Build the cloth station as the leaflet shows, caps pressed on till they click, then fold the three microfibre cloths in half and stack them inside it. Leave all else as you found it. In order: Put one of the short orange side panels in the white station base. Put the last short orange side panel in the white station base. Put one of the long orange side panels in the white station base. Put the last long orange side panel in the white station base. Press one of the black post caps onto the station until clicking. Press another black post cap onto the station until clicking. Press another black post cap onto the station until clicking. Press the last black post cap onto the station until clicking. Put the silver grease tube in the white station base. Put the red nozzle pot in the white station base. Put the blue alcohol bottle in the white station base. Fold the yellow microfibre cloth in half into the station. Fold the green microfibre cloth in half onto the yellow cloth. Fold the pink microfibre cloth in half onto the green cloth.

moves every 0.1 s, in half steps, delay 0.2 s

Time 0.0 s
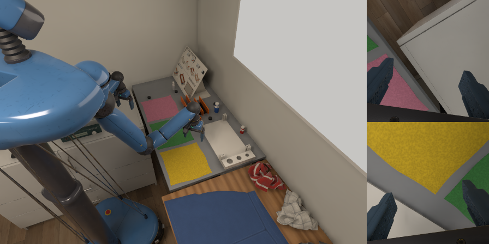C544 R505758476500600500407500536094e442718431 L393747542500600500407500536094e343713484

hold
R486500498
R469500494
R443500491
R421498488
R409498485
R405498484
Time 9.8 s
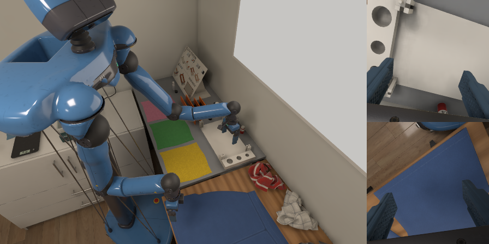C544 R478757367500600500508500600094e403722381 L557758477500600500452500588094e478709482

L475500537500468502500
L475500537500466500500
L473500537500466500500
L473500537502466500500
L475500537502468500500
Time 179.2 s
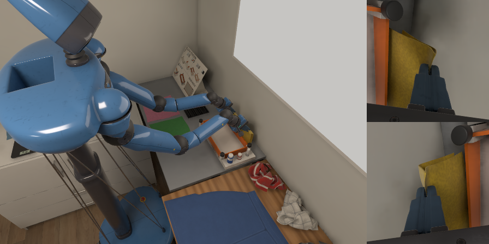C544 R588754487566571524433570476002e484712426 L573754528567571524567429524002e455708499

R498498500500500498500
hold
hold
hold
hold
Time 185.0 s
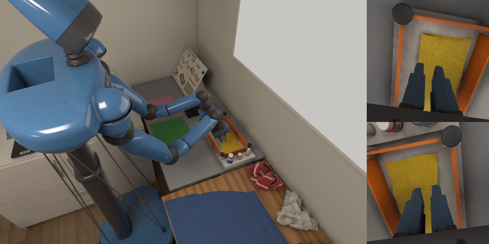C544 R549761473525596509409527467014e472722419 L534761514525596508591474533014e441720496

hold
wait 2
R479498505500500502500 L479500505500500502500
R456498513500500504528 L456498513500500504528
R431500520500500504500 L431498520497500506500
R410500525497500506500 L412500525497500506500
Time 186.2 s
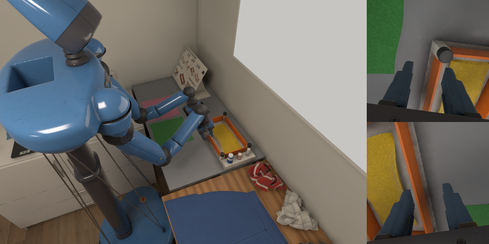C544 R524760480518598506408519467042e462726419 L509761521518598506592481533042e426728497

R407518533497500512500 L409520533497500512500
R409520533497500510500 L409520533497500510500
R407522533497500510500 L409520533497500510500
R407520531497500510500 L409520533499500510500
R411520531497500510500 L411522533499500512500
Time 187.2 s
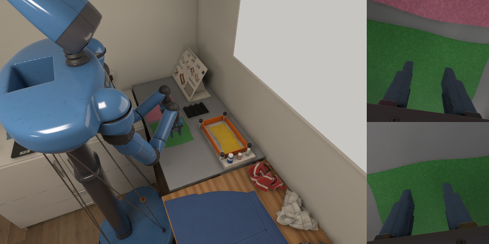C544 R475774497501600500406501467042e448728423 L462774538501600499594499534042e399735493

R502508498 L502508500
hold
hold
hold
hold
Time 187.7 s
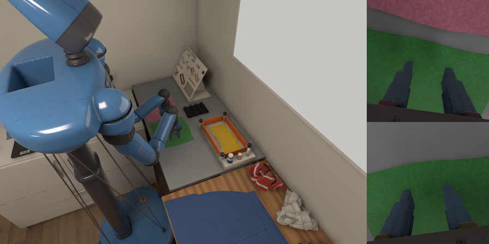C544 R474780497501600500406501467042e447729422 L460780539500600499594500534042e397735492

R500512498 L500512496
R502524496500500502500 L501524494
R502526498 L500526496
R500522500 L500522500
R500516500 L500516500
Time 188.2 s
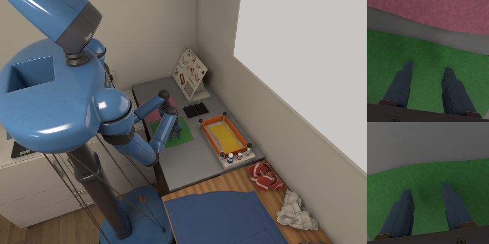C544 R474783497500600500406500467042e447729422 L460783538500600499594500534042e396735492

R500512500 L498512500
R500508500 L498510500
R500506500 L500506500
hold
hold
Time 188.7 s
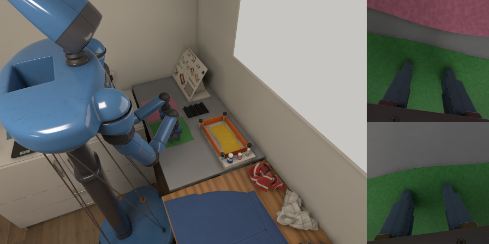C544 R474787497500600500406500467042e447729422 L460787538500600500594500534042e396735491

R500504500500500500495 L500506500500500500495
hold
hold
hold
hold
hold
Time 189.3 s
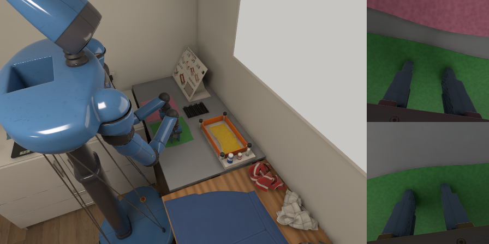C544 R474787497500600500406500467037e447729422 L460787538500600500594500534039e396735491

R500504500500500500496 L500506500500500500495
hold
hold
hold
R500504500500500500495 L502506500498500500496
hold
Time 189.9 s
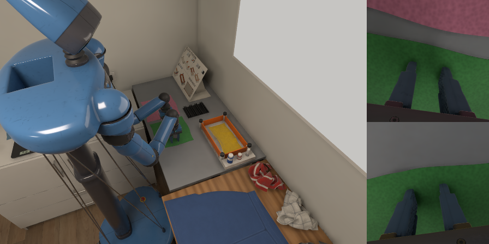C544 R474787497500600500406500467034e447729422 L460787538500600500594500534034e396735491

hold
hold
R502504500498500500496 L500506500500500500495
hold
hold
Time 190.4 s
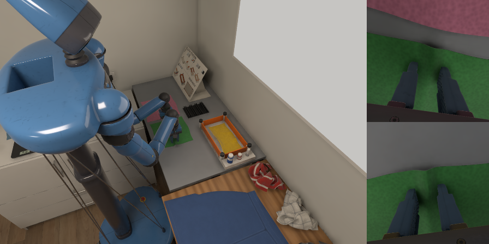C544 R474787497500600500406500467026e447729422 L460787538500600500594500534026e396735491

hold
R502504500500500500496 L500506500500500500495
hold
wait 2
R500504500500500500495 L500506500498500500496
hold
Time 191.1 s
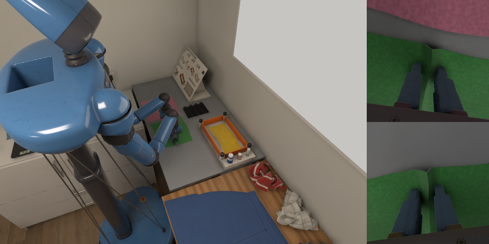C544 R474787497500600500406500467022e447729422 L460787538500600500594500534021e396735491

hold
hold
R502504500500500500496 L502506500500500500495
hold
hold
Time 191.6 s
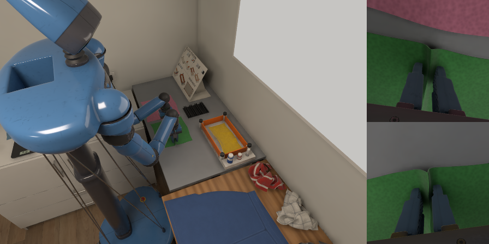C544 R474787497500600500406500467014e447729422 L460787538500600500594500534014e396735491

hold
R500504498500500500493 L500506500500500500493
R500504498500500500493 L500506500500500500493
R502504500500500500495
hold
hold
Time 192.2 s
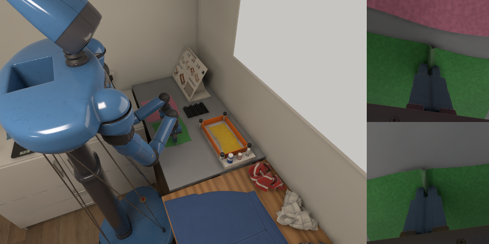C544 R474787497500600500406500467004e447729422 L460787538500600501594500534004e396735491

hold
hold
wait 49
R502492498 L500492500
R502478498 L500478500
R502460500500500496500 L502460502500500496495
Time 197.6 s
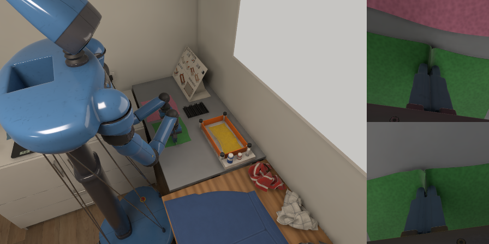C544 R474787497500600500406500467002e447729422 L460787538500600501594500534004e396735491

R504448500503500490500 L504448502503500490500
R504446500504500484500 L504446500504500484500
R506446499506500483500 L506446501506500483500
R512448500506500481500 L510448501506500481500
R519450496506500481500 L516450498506500481500
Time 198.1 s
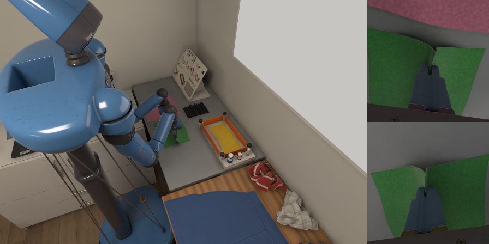C544 R475776497507600503406507467002e446729421 L461776539507600502594493534002e395735490

R523454491504500480500 L523452493506500481500
R528454487504500480500 L528454487506500481500
R534454484506500481500 L532456484508500481500
R539456481506500481500 L537456480508500481500
R539462477506500481500 L539458479506500483500
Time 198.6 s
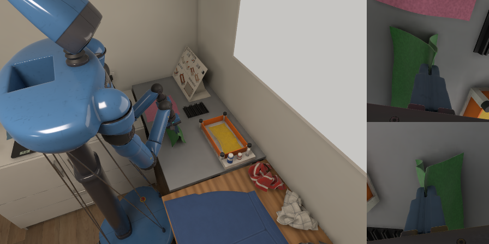C544 R481761495526596510410528468002e444731417 L467761537527596509590472532002e391736488

R541466475506500483500 L541462477506500483500
R546468473504500484500 L541470475504500484500
R544474471503500488500 L542474471503500488500
R544478469503500490500 L544478469503500490500
R546482468501500492500 L546482468503500492500
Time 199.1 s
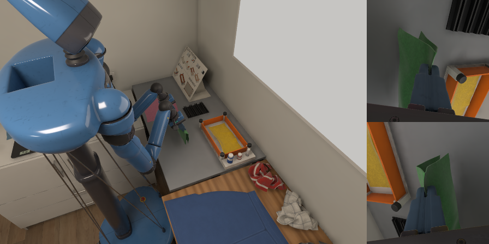C544 R492751489540590515415543469002e444732413 L477752531540590514585457530002e392736488

R549484466501502492500 L548484468503500492500
R549484466503502490500 L546484468503500492500
R547484466503500490500 L546484468503500492500
R547484466503500490500 L547484466503500492500
R547484466503500492500 L547484466503500490500
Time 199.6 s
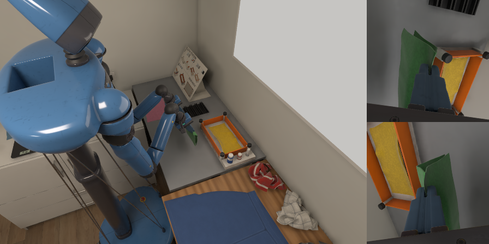C544 R506746480548586517419551471002e445733407 L491746521547586517581449529002e398735490

R544484467501500492500 L546484470503500490500
R538486472501500492500 L537488474
R527490481 L527492481500500496500
R513494490 L513496492
R502498496500502498500
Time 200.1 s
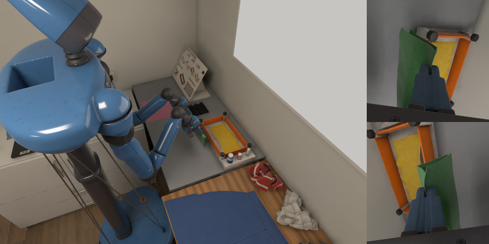C544 R518742471553582520423557472002e446734404 L503742513553583519578444528002e404735490

hold
hold
L498500500
hold
hold
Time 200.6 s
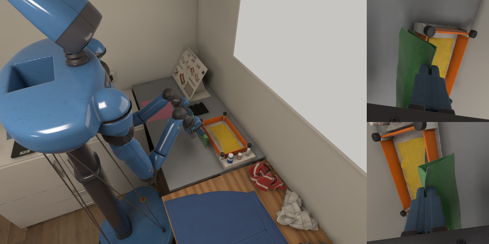C544 R519742471554582519423557472002e446734404 L504742512554582519577443528002e404735490

hold
hold
hold
hold
hold
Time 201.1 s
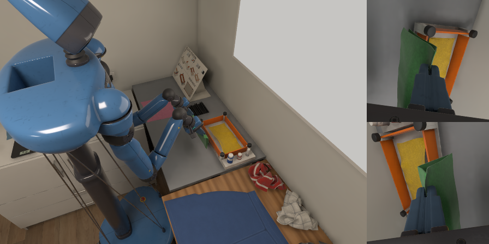C544 R519742470554582519423557472002e446734404 L504742512554582519577443528002e404735490

hold
hold
hold
hold
hold
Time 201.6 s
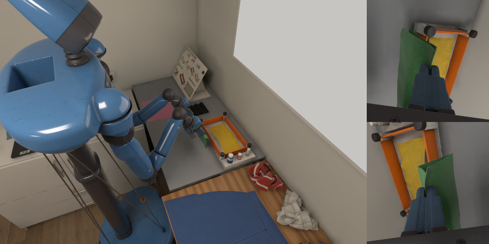C544 R519742470554582519423557472002e446734404 L504742512554582519577443528002e404735490

hold
R514498498500500498500 L514498498502500498500
R533498494500500496500 L531498496502500496500
R550498490503500494500 L549498492503500494500
R562498490503500492500 L562498490503500492500
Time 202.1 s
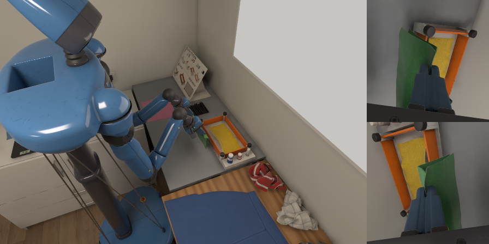C544 R520742470554582519423558472002e446734404 L505742512554582519577442528002e405734490

R567498494503500490500 L567498494503500492500
R566498500503500492500 L566498500503500492500
R565498510501500494500 L565498510501500492500
R564498518501500494500 L564500520501500494500
R564498522503500494500 L563500524503500494500
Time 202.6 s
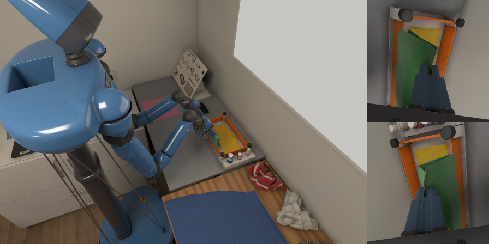C544 R538741469559578522427563474002e454732407 L523741511559578521573437526002e418731491

R564498522503500494500 L563500524
R564498522 L564500522502500496500
R564500522500500496500 L562498522503500494500
R564500522503500494500 L562498524501500494500
R562498522503500494500 L563500524500500496500
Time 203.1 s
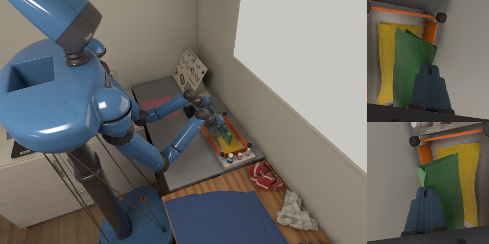C544 R554741475562575522429566474002e462728413 L539742516562575522571434525002e429727493

R562498522501500494500 L563500524502500496500
R564498522501500494500 L563500524503500494500
R564500522503500494500 L563500524501500494500
R562502522 L562502524500500496500
R560508522 L560508524
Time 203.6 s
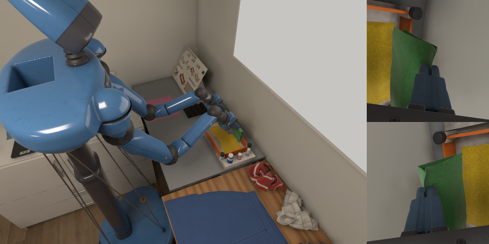C544 R572742481565572523432569475002e473722419 L557742523565572523568431524002e442719496

R556518521500500498500 L554518521502498498500
R538532515 L538532515
R521542507 L521544509500500498500
R508540503 L508542503
R498532500 L498534500
